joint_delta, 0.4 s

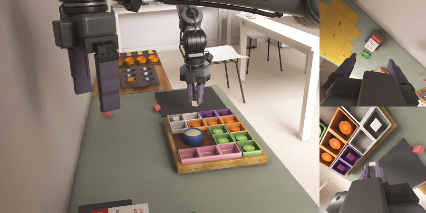R joints -19 50 -75 94 9 -42 36, -16 -267 68, 0 0 -100, 62 -78 0, 20. L joints -1 13 -24 114 25 -108 13, 394 186 337, 5 4 -100, 22 -98 -3, 94. Torso joints 753. Base. Camera 462 658 517, -32 -86 -41, -93 37 -7

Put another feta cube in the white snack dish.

R470481602581444411677499 B500500500
